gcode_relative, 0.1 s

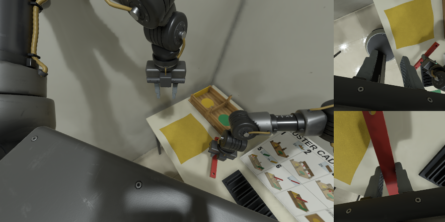R 372 -150 97, 0 0 -100, 2 -100 0, 23. L 401 131 427, 0 0 -100, 32 -95 0, 44. Head 20 55. Camera 119 26 753, 54 20 -82, 34 -94 0

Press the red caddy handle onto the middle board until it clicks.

T1 G91 G1 X-0.6 Y-2.2 Z0.0 A0.0 B0.0 C-0.3 S0.5
T2 G91 G1 X1.0 Y-2.2 Z0.0 A0.0 B0.0 C-0.3 S43.7
